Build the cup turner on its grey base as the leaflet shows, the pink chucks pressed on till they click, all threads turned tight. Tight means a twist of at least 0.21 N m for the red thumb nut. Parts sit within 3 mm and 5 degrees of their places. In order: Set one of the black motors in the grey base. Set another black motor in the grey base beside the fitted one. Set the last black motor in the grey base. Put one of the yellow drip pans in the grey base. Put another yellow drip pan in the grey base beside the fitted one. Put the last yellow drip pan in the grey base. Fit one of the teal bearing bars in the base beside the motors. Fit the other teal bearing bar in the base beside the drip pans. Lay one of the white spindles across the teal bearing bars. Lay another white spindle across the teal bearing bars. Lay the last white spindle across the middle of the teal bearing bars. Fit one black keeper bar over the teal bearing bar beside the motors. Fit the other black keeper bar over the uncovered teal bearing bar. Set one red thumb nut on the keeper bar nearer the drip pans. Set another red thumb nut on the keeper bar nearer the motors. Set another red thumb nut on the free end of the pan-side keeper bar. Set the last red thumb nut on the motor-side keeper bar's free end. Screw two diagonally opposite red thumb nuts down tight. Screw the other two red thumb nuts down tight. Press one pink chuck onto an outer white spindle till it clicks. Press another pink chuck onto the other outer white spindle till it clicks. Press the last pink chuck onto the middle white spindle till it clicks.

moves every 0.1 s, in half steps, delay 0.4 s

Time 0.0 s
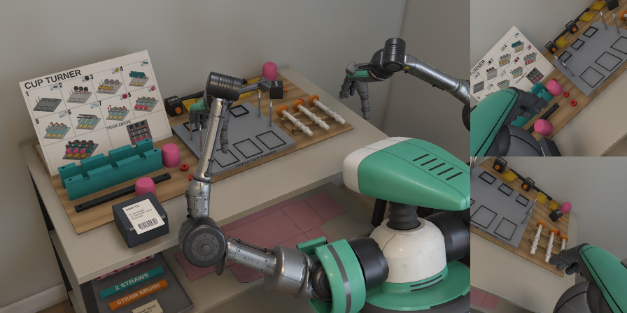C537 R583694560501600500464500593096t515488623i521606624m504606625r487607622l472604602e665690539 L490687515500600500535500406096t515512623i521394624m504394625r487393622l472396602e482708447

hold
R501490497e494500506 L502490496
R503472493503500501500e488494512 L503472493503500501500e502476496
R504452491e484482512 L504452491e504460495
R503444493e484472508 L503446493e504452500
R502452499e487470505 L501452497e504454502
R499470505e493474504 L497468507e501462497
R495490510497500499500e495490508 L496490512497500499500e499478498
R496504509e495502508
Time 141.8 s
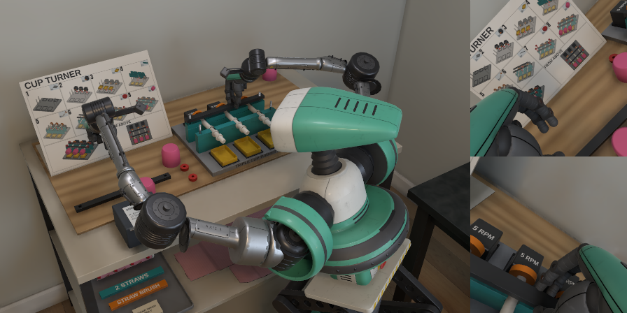C537 R500737635494600499454498589015t514526625i525556626m506557625r490543556l478542551e600701619 L415719546500600500530500405032t515476625i524430626m507430626r490460566l479461560e461699453

hold
Rt502509498i499494498m500497499 L502524503501496502500t500502500i499498500m500497500
Rt500500499i500499500m500499500 L505552509503490501500
Rt500499500i500501500m500501500 L507582512503484501500m500498500
R502494499t500499500i499502500m500502500 L507598515503480501500
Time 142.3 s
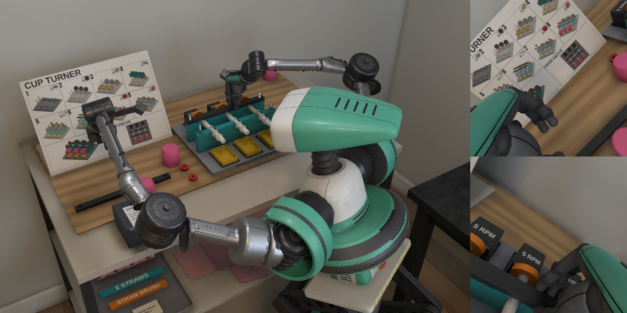C537 R500738635494600499454498589015t514526625i524555627m506557625r490543556l478542551e600701619 L415719546500600500530500405032t515476625i524430626m507430626r490460566l479461560e461699453

R502474499t500499500i499502500m500503500 L510606517504480502500
R502452499t500498500i500503500m500503500 L510602517505480501500e495524484
R508434502500496500500t501495500i500511499m500509500r500498503l500499503 L508584514505484501500e498514489
R520426507501490497500t501494500i500515499m500511500r500497504 L506562510504488502500
R546424519501480497500t501497499i500511499m500509500r500498507l501498506e532510499 L505534504
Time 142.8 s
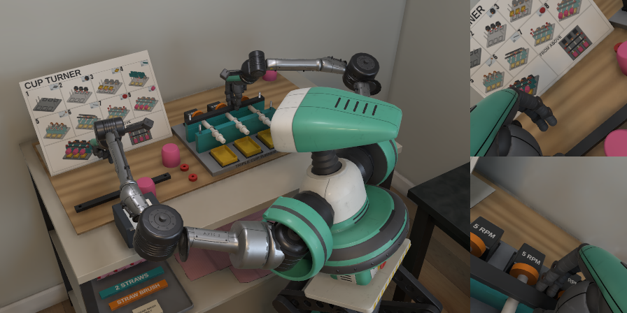C537 R500735635494600499454498589020t514523625i524558627m506560625r490543556l478542551e600701619 L417741550499600503544503410036t515478625i523428626m507427626r490460566l479461560e459706449

R568426527502468496500t500501499l500499504e544532504 L503512501500498500500
R582426535502462496500t500503500r500500504l500500503e550536502
R583424534501460495500r500500502l500500502
R581424531501462495500t500502500r500500502
R575430527502464496500e520508498
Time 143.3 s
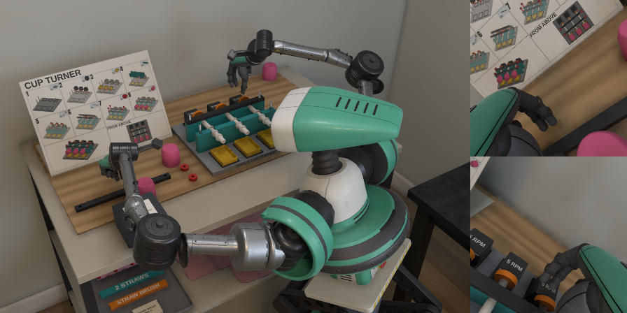C537 R510717639496600499440498580037t515520624i524572626m506571625r490540563l478540557e605701619 L418753551498600505550505414036t515478625i523428626m507427626r490460566l479461560e458708447

R560446522502472496500r500500501l501500501e509506499
R544464518502480496500
R523480507501488497500
R508490502
hold
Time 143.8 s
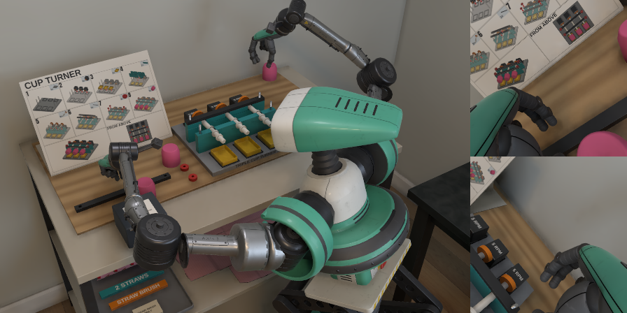C537 R527702646499600500420499560035t515522625i524572626m506572625r490540566l478539559e613705618 L418752551498600505550505414036t515478625i523428626m507427626r490460566l479461560e458708447

hold
L500500500
hold
L500502500m500501500
L500520500
L498540501
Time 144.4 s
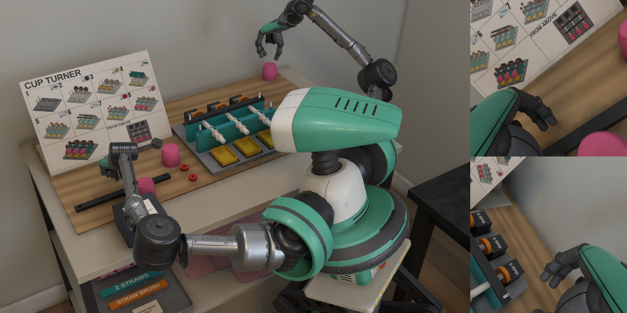C537 R530699647500600500417500556035t515522625i524572626m506572625r490540566l479539559e613705618 L418752551498600505550505414036t515478625i523428626m507427626r490460566l479461560e458709447

L498546501
L500536500
L502520499
hold
hold
Lt501501500
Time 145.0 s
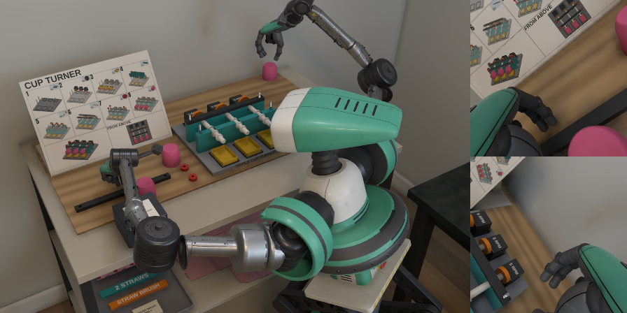C537 R530699647500600500417500556035t515522625i524572626m506572625r490540566l479539559e613705618 L418759552498600505550505414035t515478625i523428626m507428626r490460566l479461560e458711447

hold
Lt501495500i500508500m500506500
Li500508499
Li500508499m500506500
Lt501494500i500507500m500506500
Lt500494500m500506500
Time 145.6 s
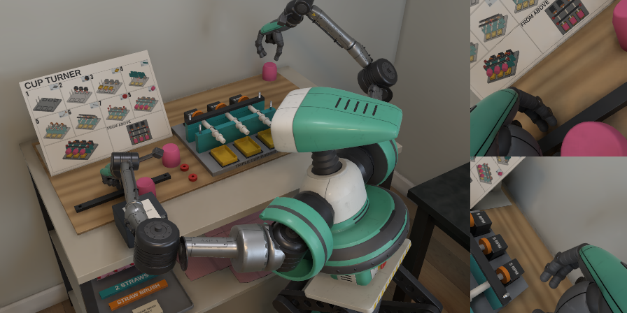C537 R530699647500600500417500556035t515522625i524572626m506572625r490540566l479539559e613705618 L418761551498600505550505414033t514477624i523430626m507430626r490460566l479461560e458712447

Lt500494500i500506500m500506500
Lt500493499i500507499m500506499
Lt500498499i500502499m500506499
Lt501492498i499504499m500502499
Lt501487497i499505498m499503498r500500497l500499498
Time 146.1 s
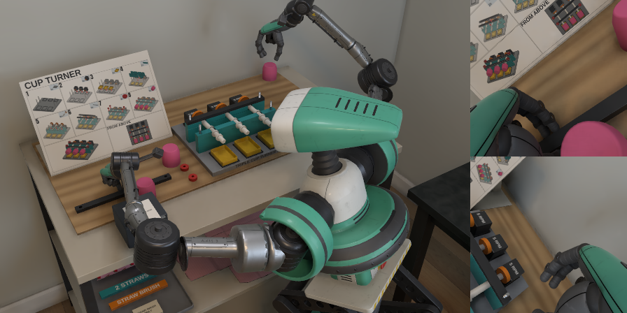C537 R530699647500600500417500556035t515522625i524572626m506572625r490540566l479539559e613705618 L418760551498600505550505414019t515473625i523440626m507439626r490460566l479461560e458712447

Lt502482496i499507498m499505497l501500497
Lr500500497l501500497
Li499507497r500500497l501499498
Li498508497m500506497r500500497l501500498
Lr500500497l500500498
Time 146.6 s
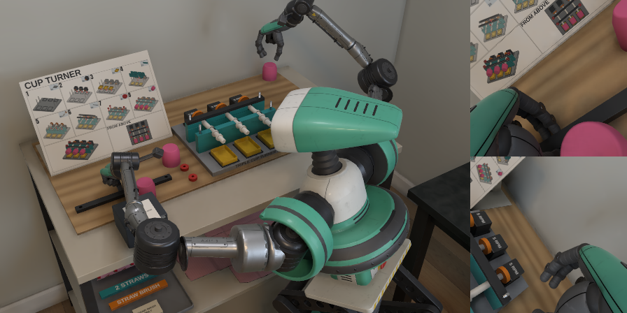C537 R530699647500600500417500556035t515522625i524572626m506572625r490540566l479539559e613705618 L418760551498600505550505414016t515472625i524442626m506442625r490460564l479461558e458712447

hold
Lr500499497l500500498
hold
Lr500499498l500499498
hold
Lr499499498l500499499
L498500501e502494499
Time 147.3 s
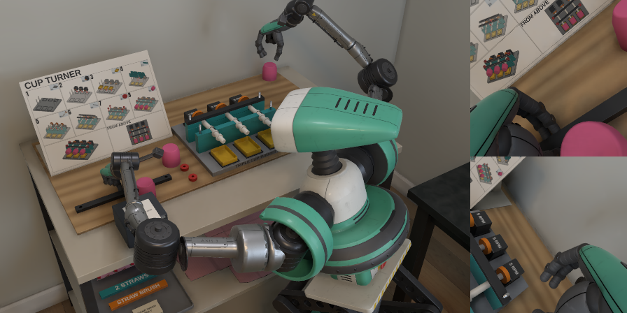C537 R530699647500600500417500556035t515522625i524572626m506572625r490540566l479539559e613705618 L418760551498600505550505414015t515472625i523442626m507441625r490459558l479460553e458712447

L498476501e503486501
L498444501r500499499l500499499e505474501
L500414500
L504400500
L510398505
L521402515
